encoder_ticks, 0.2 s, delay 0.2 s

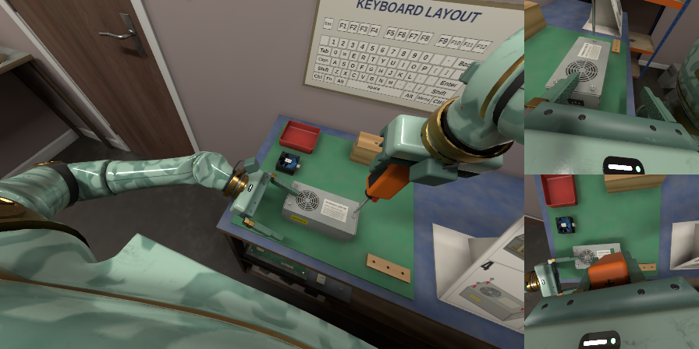R joints 111 36 -90 130 117 -105 120, 407 -100 1072, 33 6 -94, 14 -99 -1, 42. L joints 32 53 -58 122 -91 42 -73, 336 49 904, 1 -92 -39, -100 0 -4, 110. Torso joints 324. Base. Camera 136 27 1348, 52 22 -82, 39 -92 0
3314,2455,1022,3526,3381,850,3415,42,2408,2648,1391,3432,1015,2521,1214,110,324,0,0,2048

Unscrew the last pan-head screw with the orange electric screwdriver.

3317,2462,1020,3527,3386,849,3415,32,2416,2644,1381,3422,1007,2537,1237,110,323,0,0,2048
